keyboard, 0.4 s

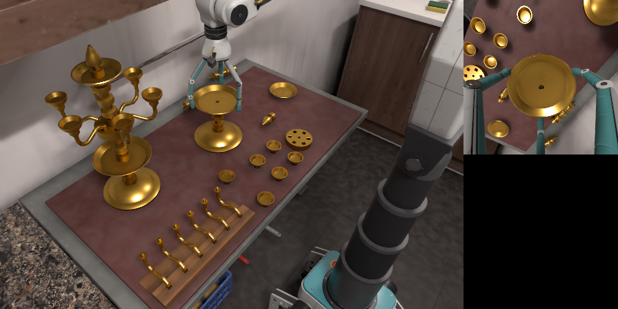R -39 622 868, 0 100 0, -81 0 59, 142, tips 0 -77 200, 68 40 200, -67 38 200. Base. Camera 791, 0 70 71, 100 -1 0

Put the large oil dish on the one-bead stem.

> d1 f2 w1 x15
